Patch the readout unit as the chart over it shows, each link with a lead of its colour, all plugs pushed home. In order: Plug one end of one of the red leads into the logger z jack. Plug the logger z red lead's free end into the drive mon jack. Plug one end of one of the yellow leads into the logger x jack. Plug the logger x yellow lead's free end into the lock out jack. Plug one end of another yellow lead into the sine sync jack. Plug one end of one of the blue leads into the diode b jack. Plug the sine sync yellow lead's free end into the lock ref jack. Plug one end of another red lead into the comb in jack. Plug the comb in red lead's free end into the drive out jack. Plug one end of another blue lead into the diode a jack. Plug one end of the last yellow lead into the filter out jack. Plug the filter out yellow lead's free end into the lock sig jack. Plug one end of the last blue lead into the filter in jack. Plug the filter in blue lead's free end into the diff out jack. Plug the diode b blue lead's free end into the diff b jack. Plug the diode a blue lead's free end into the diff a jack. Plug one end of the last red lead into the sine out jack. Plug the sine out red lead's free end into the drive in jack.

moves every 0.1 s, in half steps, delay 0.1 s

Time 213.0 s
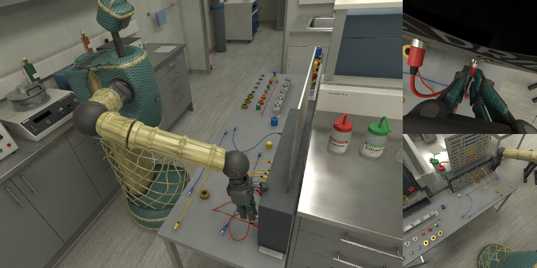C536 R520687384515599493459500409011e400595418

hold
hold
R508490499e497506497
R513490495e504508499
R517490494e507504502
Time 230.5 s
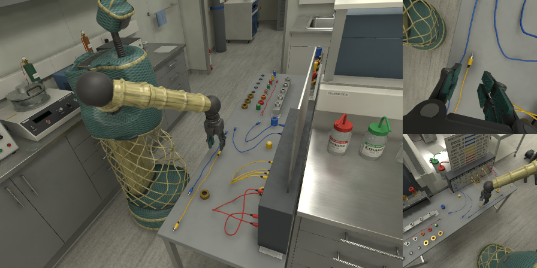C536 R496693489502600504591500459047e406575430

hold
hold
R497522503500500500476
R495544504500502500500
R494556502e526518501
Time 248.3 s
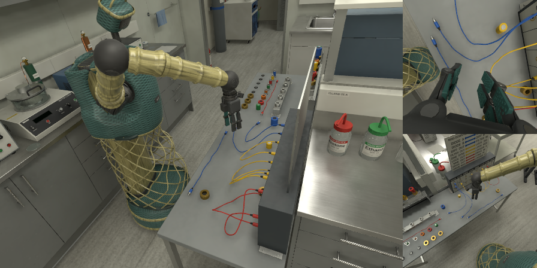C536 R517672502503600501552499415047e420558450

R469544608502440499500e545516517
R469554604502444499500e555520522
R473560592503452501500e559524525
R478562577503460501500e556524523
R487556546502476499500e542524516
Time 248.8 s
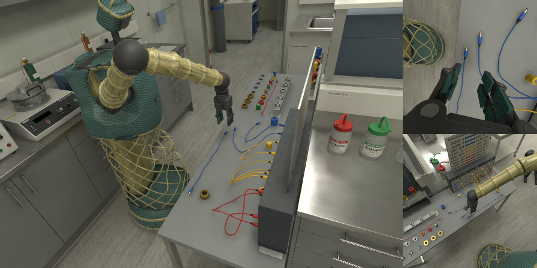C536 R509686529502600503587500451047e433562456

R496546517
R499526503
hold
R501500502500500500500
hold
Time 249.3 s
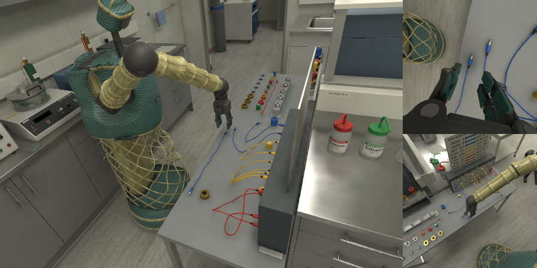C536 R508694533502600503591500458047e440565458

R500504500500500500476
R496522501
R493542503
R494556502e526524505
R498556501
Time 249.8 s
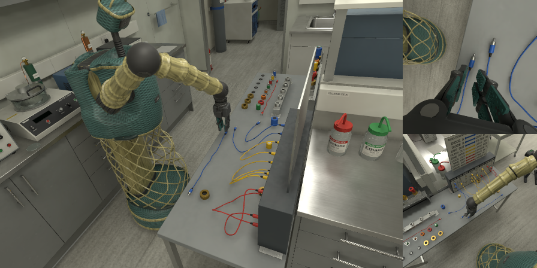C536 R507700533502600503591500458023e442567460

R497550499
R498538501
R501526502
R500518500500500500477
hold
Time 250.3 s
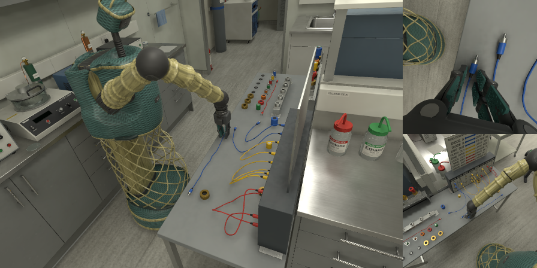C536 R507711533502600503591500458023e448572462

hold
R502504499
R502500499
R505476496500504500500e486492492
R508446493500510500500e471478485
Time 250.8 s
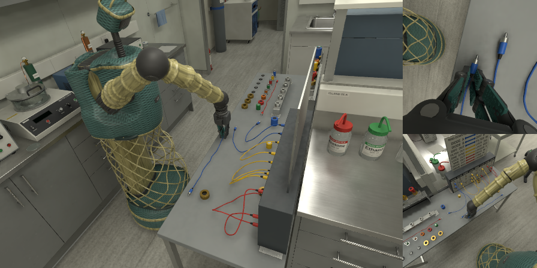C536 R507711533501600503591500458012e448572461

R510420488500516500500e458466484
R514410480500524500500e452462486
R529414463500540500500e452464486
R544424447500554500500e459468492
R555440432501564502500e470474499
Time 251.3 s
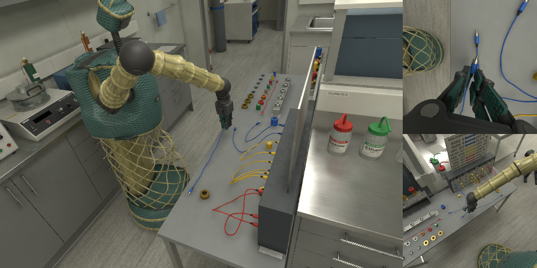C536 R512689526503600503577500436012e437564458

R561450423501570502500e478478504
R562454423500572500500e486480509
R561456423497572499500e492480514
R561454425498572501500
R561458425500570500500
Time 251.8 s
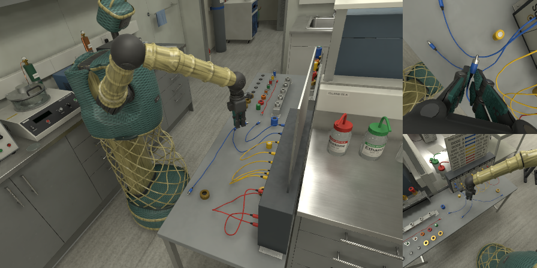C536 R528676505503600501520500402012e432558458

R564464426499568498500
R564472433497562499500e520496524
R555486449498546501500
R546502463500532500500
R538514475499518498500
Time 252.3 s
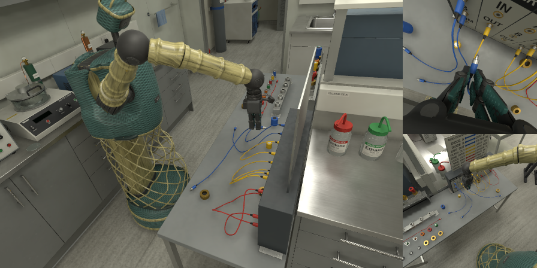C536 R544669488503600499467500406012e436557464

R536518482499510498500
R537518486
R535516486498504501500
R520508490
R506502498
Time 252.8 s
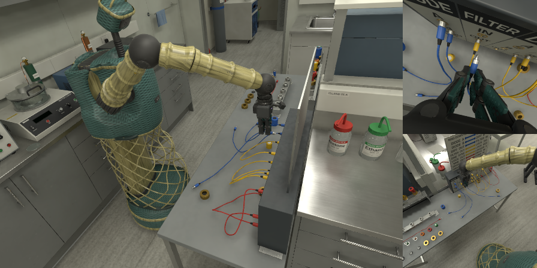C536 R554673483503600498459500409012e444562466

hold
hold
hold
hold
hold
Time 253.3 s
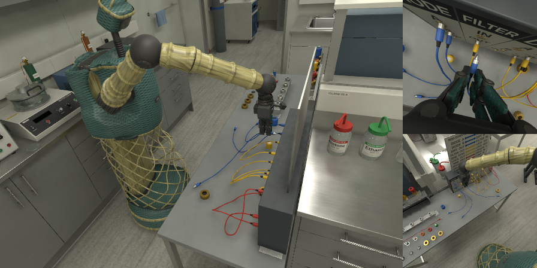C536 R554673483503600498459500409012e444562467

R514498497e509512495
R529498493
R532500490
R527500492
R519496495
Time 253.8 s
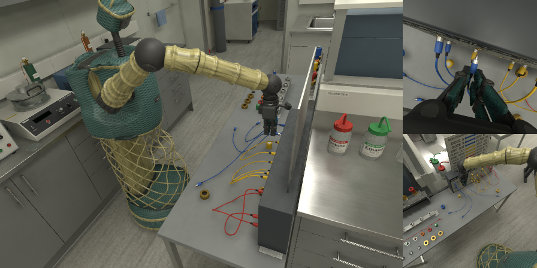C536 R560673481503600498459500409012e448565467

R515496494
R515498494
R516498492
R516500492
R518500491
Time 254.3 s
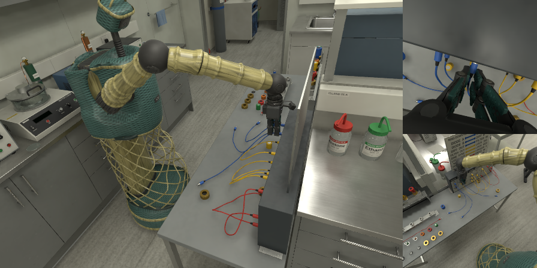C536 R563673480502600499459500409012e451568468

R514500492
hold
hold
R503498497
R498500501
R496498501499500496500
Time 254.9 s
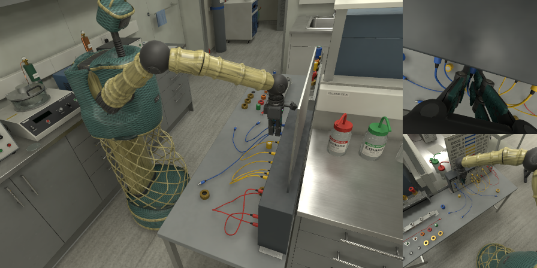C536 R564673479502600499459500409012e451569468

R496498501
hold
hold
R498498501500500500511
hold
R500496500
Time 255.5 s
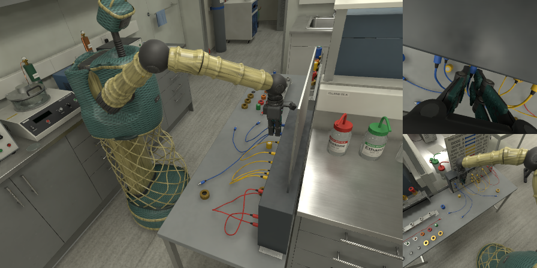C536 R564673479503600498459500409012e451568468

R500494500
R491478505
R475460512e472474494
R443458524500502500500e451458489
R412472534500506500523e434444491
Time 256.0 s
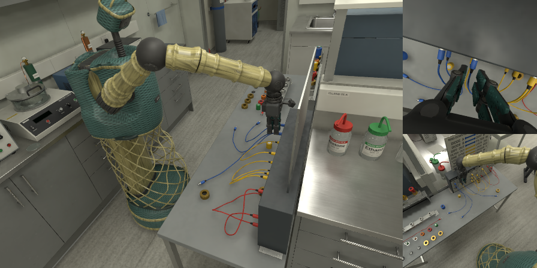C536 R561668480504600498459500409023e447565467

R396490520500528500500e428438496
R394502498501552502500
R405510476503566501500
R418514465503572501500
R425516460501576502500e460460518
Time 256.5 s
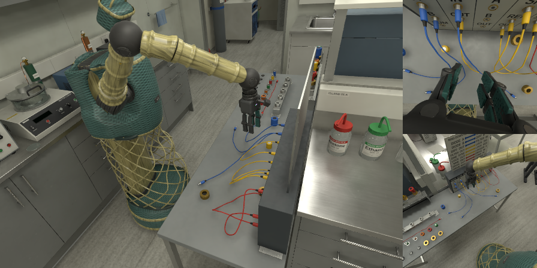C536 R536666482504600497431501427046e429549468

R427514460501576504500
R429514459501574502500
R429514459501574502500
R427516461501574502500e475468531
R429518461501572502500e478472528
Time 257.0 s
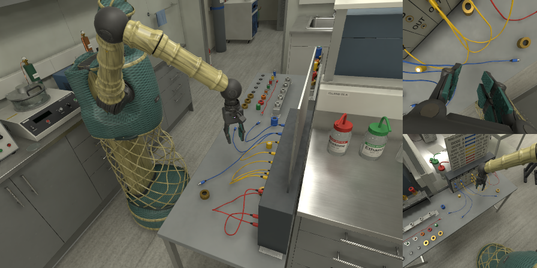C536 R516670471501600497400501490046e419538474

R426524458501574502500e484476530
R426530458499574503500e491480531
R423538457499574503500
R421550455501572502500
R426558458500566500500
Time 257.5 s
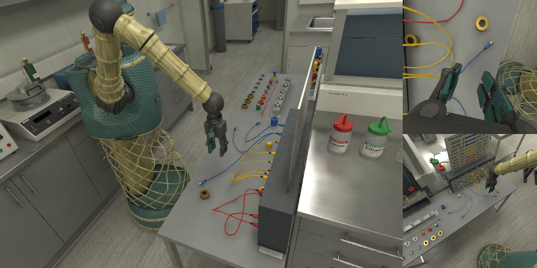C536 R495677459498600497418500557046e415532482

R434564461498560501500e525510503
R460556479499536503500e529518493
R483546494501514502500
R497526499
hold
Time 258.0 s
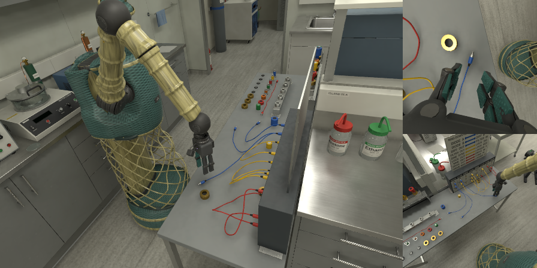C536 R481693452497600499449500586046e421535481

hold
hold
R503520497500500500477
R503542492
R503556492
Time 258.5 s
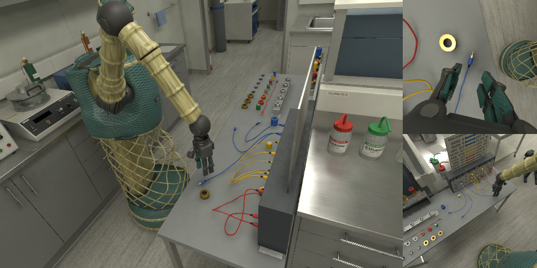C536 R481695451497600498449500586040e423537480

R503554497
R500546500
R498536501
R498526501
R501518502499502498477
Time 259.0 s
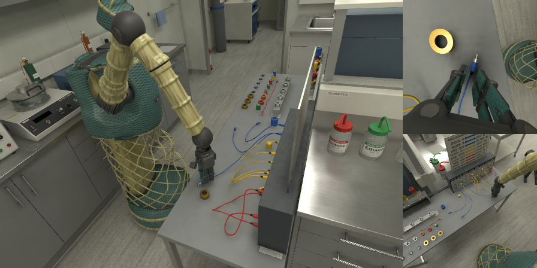C536 R481708450496600499449499586023e432544476

Re503504497
R499502503498500501500
R500502500
R500496500500498500500
R505472502500492500500
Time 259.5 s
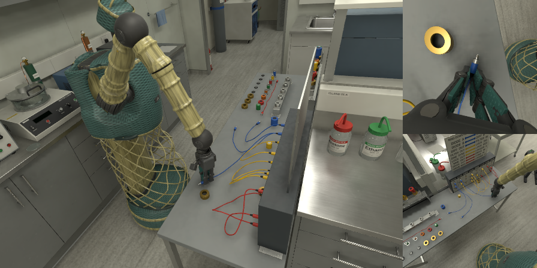C536 R481711450497600498450500587012e434546477

R508444505500486500500e462470508
R517416511500476500500e446458510
R525408514499464503500e443460509
R541420518499450503500e456472504
R555438522498438501500e471490492
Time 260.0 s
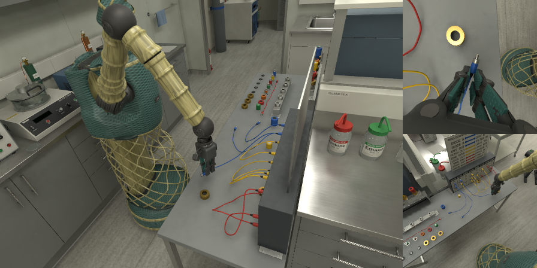C536 R485695452497600497435500576012e423537479

R563454525498430501500
R565462529498426501500
R566466528498426501500
R569468529497426499500e498518467
R567468530497426499500e498522462
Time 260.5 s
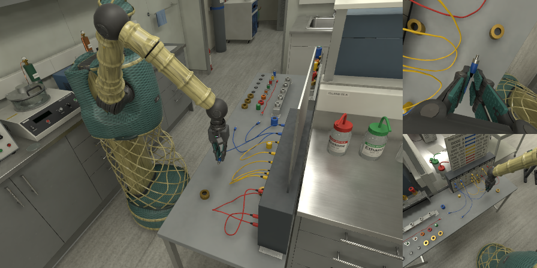C536 R502682459498600494402500520012e419537475

R565468529497426499500e501524463
R567466530499426498500
R567466530499426498500
R566474528499428498500
R568484525499428496500e521540464
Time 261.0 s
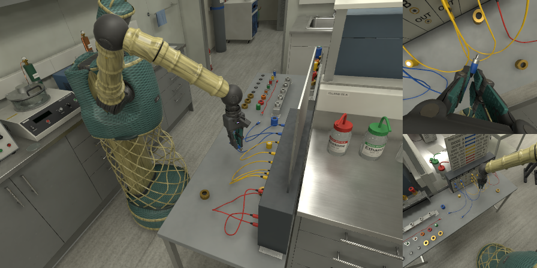C536 R520673466503600493412500452012e420544466

R569510518499434496500e533552464
R566540511499442496500e546560469
R556572500499458498500e555562477
R542590492499476498500e556560485
R534596489499486498500e553560488
